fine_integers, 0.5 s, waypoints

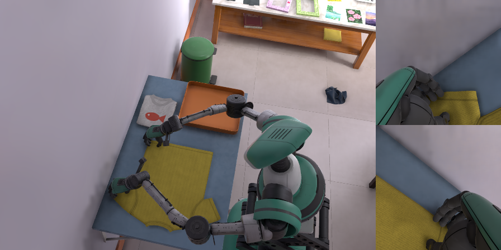R 684 -171 16, 1 1 -100, 100 0 1, 30, tips 15 24 124, 21 69 125, 4 69 125, -12 69 122, -28 71 109. L 759 110 15, 1 0 -100, -100 -1 -1, 27, tips 15 -27 123, 21 -69 125, 4 -69 124, -12 -68 122, -28 -69 109. Base. Camera 347 862 1705, 9 -57 -81, -98 -21 4
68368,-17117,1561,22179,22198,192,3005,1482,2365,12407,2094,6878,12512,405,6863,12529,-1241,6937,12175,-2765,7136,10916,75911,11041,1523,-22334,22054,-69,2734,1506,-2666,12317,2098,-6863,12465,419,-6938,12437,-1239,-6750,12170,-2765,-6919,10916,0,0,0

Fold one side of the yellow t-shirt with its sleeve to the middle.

67873,-17193,1120,22127,22298,194,1513,1463,3037,12414,2092,6078,12515,407,5872,12530,-1240,5937,12178,-2778,6136,10919,75415,11073,975,-22566,21914,20,0,1883,-6235,11063,2011,-4496,11841,418,-5477,12143,-1235,-5966,12163,-2767,-6163,10915,-2,2,-3
